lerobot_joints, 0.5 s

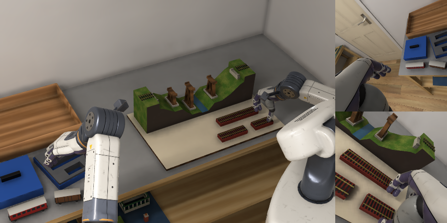R joints 116 118 -118 109 -122 58 -146, 357 -634 64, 0 0 -100, 83 -56 0, 50, tips 15 14 124, 24 79 125, 6 80 125, -10 40 66, -21 39 60. L joints 98 34 -62 91 66 -101 50, 605 155 369, 0 0 -100, -100 0 0, 96, tips 15 12 123, 21 -106 124, 4 -106 125, -13 -107 122, -28 -104 102. Torso joints 657. Base. Camera -33 927 1373, 34 -69 -64, -88 -47 3
{"right_j1.pos": 116.3, "right_j2.pos": 117.6, "right_j3.pos": -118.2, "right_j4.pos": 108.6, "right_j5.pos": -122.4, "right_j6.pos": 57.7, "right_j7.pos": -145.8, "right_grip.pos": 52, "right_thumb_x.pos": 15.0, "right_thumb_y.pos": 14.3, "right_thumb_z.pos": 124.3, "right_index_x.pos": 23.9, "right_index_y.pos": 79.3, "right_index_z.pos": 125.2, "right_middle_x.pos": 6.5, "right_middle_y.pos": 79.7, "right_middle_z.pos": 125.1, "right_ring_x.pos": -9.8, "right_ring_y.pos": 40.5, "right_ring_z.pos": 66.4, "right_little_x.pos": -21.0, "right_little_y.pos": 39.4, "right_little_z.pos": 59.8, "left_j1.pos": 98.5, "left_j2.pos": 33.7, "left_j3.pos": -61.8, "left_j4.pos": 91.3, "left_j5.pos": 66.4, "left_j6.pos": -101.0, "left_j7.pos": 49.6, "left_grip.pos": 100, "left_thumb_x.pos": 15.0, "left_thumb_y.pos": 12.0, "left_thumb_z.pos": 123.1, "left_index_x.pos": 21.1, "left_index_y.pos": -105.6, "left_index_z.pos": 124.2, "left_middle_x.pos": 4.0, "left_middle_y.pos": -106.2, "left_middle_z.pos": 125.3, "left_ring_x.pos": -12.6, "left_ring_y.pos": -106.9, "left_ring_z.pos": 121.5, "left_little_x.pos": -28.2, "left_little_y.pos": -104.4, "left_little_z.pos": 102.2, "t1.pos": 656.8, "forward.pos": 0.0, "left.pos": 0.0, "turn_left.pos": 0.0}

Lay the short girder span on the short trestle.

{"right_j1.pos": 115.7, "right_j2.pos": 117.7, "right_j3.pos": -120.1, "right_j4.pos": 108.2, "right_j5.pos": -123.6, "right_j6.pos": 55.2, "right_j7.pos": -144.8, "right_grip.pos": 52, "right_thumb_x.pos": 15.2, "right_thumb_y.pos": 14.2, "right_thumb_z.pos": 124.3, "right_index_x.pos": 23.9, "right_index_y.pos": 79.5, "right_index_z.pos": 125.2, "right_middle_x.pos": 6.5, "right_middle_y.pos": 80.2, "right_middle_z.pos": 125.1, "right_ring_x.pos": -9.8, "right_ring_y.pos": 40.4, "right_ring_z.pos": 66.7, "right_little_x.pos": -20.5, "right_little_y.pos": 39.4, "right_little_z.pos": 59.4, "left_j1.pos": 98.5, "left_j2.pos": 33.6, "left_j3.pos": -61.9, "left_j4.pos": 91.3, "left_j5.pos": 66.4, "left_j6.pos": -101.0, "left_j7.pos": 49.6, "left_grip.pos": 100, "left_thumb_x.pos": 15.0, "left_thumb_y.pos": 12.0, "left_thumb_z.pos": 123.1, "left_index_x.pos": 21.1, "left_index_y.pos": -105.6, "left_index_z.pos": 124.2, "left_middle_x.pos": 4.0, "left_middle_y.pos": -106.2, "left_middle_z.pos": 125.3, "left_ring_x.pos": -12.6, "left_ring_y.pos": -106.9, "left_ring_z.pos": 121.5, "left_little_x.pos": -28.2, "left_little_y.pos": -104.4, "left_little_z.pos": 102.2, "t1.pos": 656.8, "forward.pos": 0.1, "left.pos": 0.2, "turn_left.pos": 0.0}
